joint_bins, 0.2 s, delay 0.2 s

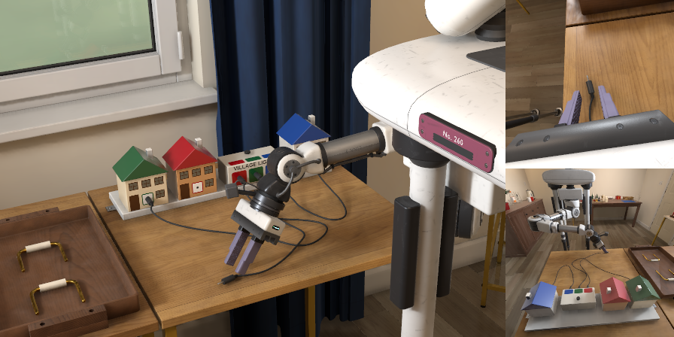R joints 45 90 -97 129 -84 51 -17, 575 248 37, -7 57 -82, 99 12 0, 32. Torso joints 520. Base. Camera -672 776 878, 82 -38 -42, -44 -90 -4

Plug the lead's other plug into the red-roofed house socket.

124 126 124 126 125 126 127 74 128 128 128 128
